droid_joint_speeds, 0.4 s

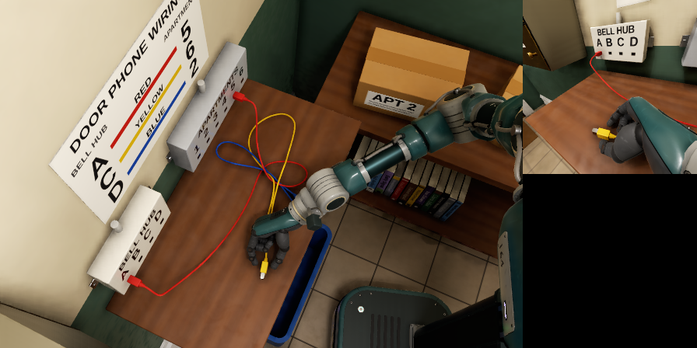R joints 0 38 -35 98 39 -22 46, 451 -72 18, 6 67 -74, 100 -7 1, 14, tips 15 26 124, 15 68 125, 6 43 74, -10 40 66, -20 39 59. Torso joints 902. Base. Camera 413 198 1112, 6 -40 -91, -99 -13 -1

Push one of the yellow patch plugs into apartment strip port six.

[0.00, 0.00, 0.00, 0.00, 0.01, 0.00, 0.00, 0.87, 0.001, 0.007, 0.000, 0.000, -0.006, 0.000, 0.000, 0.000, 0.000, 0.000, 0.000, 0.000, 0.000, 0.000, 0.000, 0.000, 0.000, 0.000, 0.000]
